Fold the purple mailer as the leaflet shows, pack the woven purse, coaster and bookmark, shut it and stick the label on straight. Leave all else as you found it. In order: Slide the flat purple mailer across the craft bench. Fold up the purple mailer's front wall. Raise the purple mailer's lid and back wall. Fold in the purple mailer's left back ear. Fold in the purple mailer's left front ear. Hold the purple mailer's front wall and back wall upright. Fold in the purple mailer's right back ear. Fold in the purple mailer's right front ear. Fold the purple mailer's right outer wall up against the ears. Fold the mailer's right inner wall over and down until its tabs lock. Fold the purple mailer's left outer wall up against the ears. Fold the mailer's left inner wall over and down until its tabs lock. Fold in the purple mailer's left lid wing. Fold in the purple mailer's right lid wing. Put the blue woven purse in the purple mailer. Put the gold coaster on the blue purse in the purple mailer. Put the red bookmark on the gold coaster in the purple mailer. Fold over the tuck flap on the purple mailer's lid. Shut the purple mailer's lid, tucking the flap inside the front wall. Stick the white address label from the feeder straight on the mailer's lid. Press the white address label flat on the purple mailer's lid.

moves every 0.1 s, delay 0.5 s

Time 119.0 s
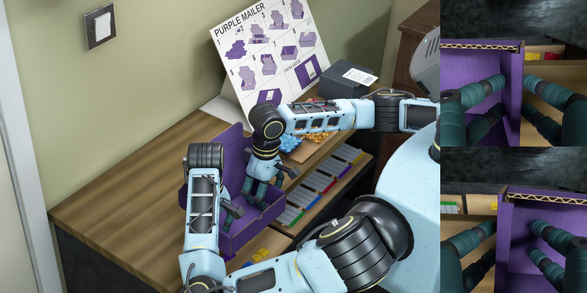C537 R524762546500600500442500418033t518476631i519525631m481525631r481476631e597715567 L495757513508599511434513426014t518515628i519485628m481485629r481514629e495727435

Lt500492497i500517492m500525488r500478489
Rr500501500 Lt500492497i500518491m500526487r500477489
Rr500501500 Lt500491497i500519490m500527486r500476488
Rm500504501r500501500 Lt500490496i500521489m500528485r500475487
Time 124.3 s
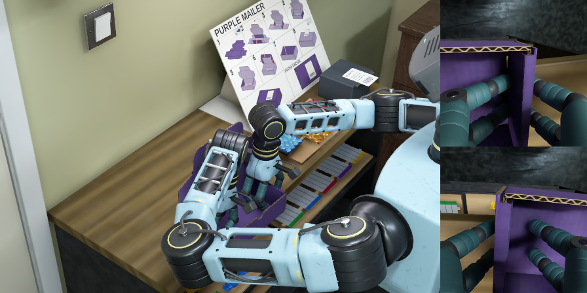C537 R524762546500600500443500418032t518476631i519524631m481524631r481476631e597715567 L495760513485597482437476426006t519513628i519491627m481491627r481512628e487708448

hold
Rr500503500
Lt500499500i500501500m500502500r500495498
Rm500504502 L500500500501501500500t500500501i500499500m500500501r500500501e499497500
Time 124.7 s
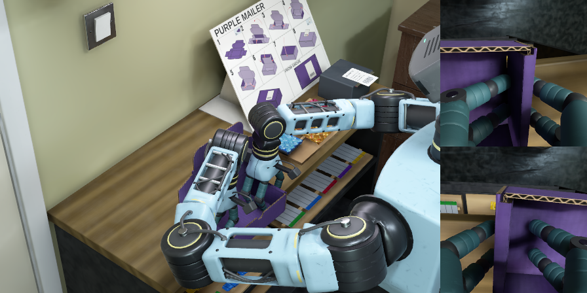C537 R524762546500600500443500418032t518476631i519524631m481524631r481476631e597715567 L495760513485597482437476426006t519513628i519491627m481490627r481512628e487708448

L500499500502501499500t500502500i500498500m500498500r500502500e498497496
L500497499504500497500t500504500i500496500m500496500r500504500e497497493
L500493499506500495500t500512500i500487502m500487501r500512500
Rm500504501 L499489499508500493500t500512502i500485503m500485502r500514501
L499489499507500494500i500487503m500487503r500511502
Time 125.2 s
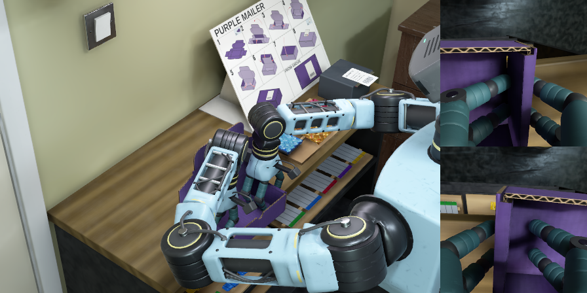C537 R524762546500600500443500418032t518476631i519524631m481524631r481476631e597715567 L495760513485597482436476427007t519514629i519490627m481490628r481513629e487707448

Lt500505502i500491502m500491502
L500497500502500498500r500503501
L500499500i500497501
Ri500504501 Lt500501500
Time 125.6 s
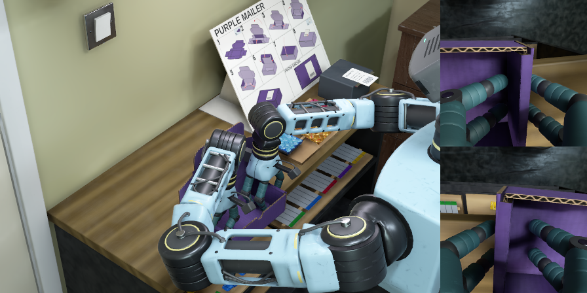C537 R524762546500600500443500418032t518476631i519524631m481524631r481476631e597715567 L495758513489599488435484426026t519523629i519481629m481481629r481522629e486706445

hold
Li500499500m500499500
Lr500501500
L500501500
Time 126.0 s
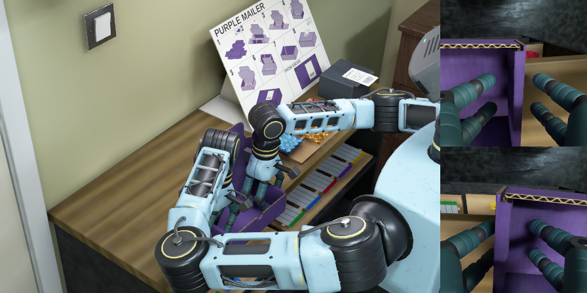C537 R524762546500600500443500418032t518476631i519524631m481524631r481476631e597715567 L495756513493599492435490425039t519528631i519472631m481472631r481528631e485706442

Rr500502499
hold
L500501500
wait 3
L500487499505500496500t500495500i500505500m500504500r500496500
Rr500503499 L501476499510500492500
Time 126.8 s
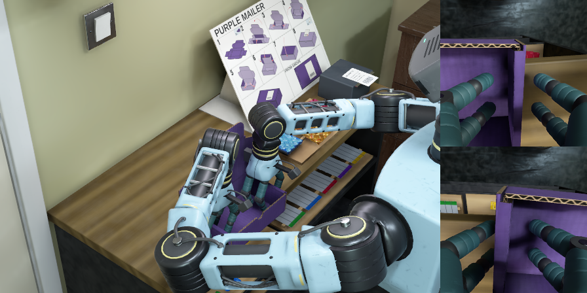C537 R524762546500600500443500418032t518476631i519524631m481524631r481476631e597715567 L495757513493599492435490425041t519529631i519471631m481471631r481529631e485706442

Rm500503501 L501470500514500488500t500495500i500505500m500504500r500496500
L503474502515500486500t500499500i500502500m500501500r500498500
L506482507514500488500t500495498i500508498m500508498r500492498
L509491511511500490500t500498500i500503500m500503500r500497500
L508501509t500493498i500510497m500509498r500491498
Ri500504501r500503500 L505508505t500502501i500498501m500498501r500502501
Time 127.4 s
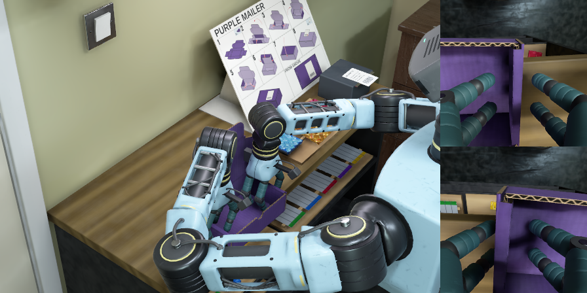C537 R524762546500600500443500418032t518476631i519524631m481524631r481476631e597715567 L495752513498600499434498425034t519525631i519475631m481474631r481526631e484705437

L502510502
L501509501
L500510500500500500500m500498501r500505502
L499511499t500505502r500506502
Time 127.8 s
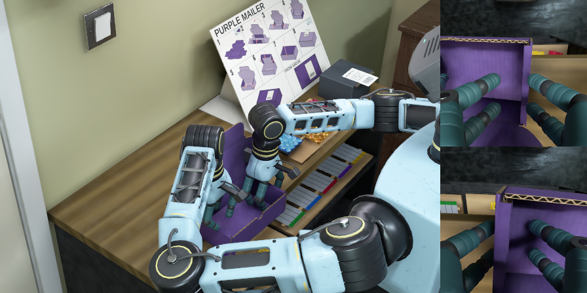C537 R524762546500600500443500418032t518476631i519524631m481524631r481476631e597715567 L498746516512598514435519426025t519521630i519480630m481479630r481521630e484706433

L499511499t500506502i500499500r500507502
Lt500508502r500508502
Rm500502501 Lt500509503r500509503
Rr500502499 Lt500510503r500510503
